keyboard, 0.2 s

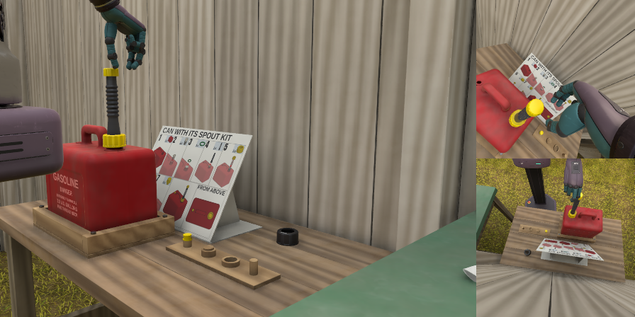R -277 -58 1106, -1 100 0, 55 0 84, 35, tips 15 21 124, 24 72 125, 6 72 125, -10 41 66, -22 39 59. Base. Camera 390, 0 16 99, 100 0 0

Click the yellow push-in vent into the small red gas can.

> d23 f38 s10 q3 l1 x10 thumb 1 5 -1 index 0 -2 0 middle 0 -2 -1
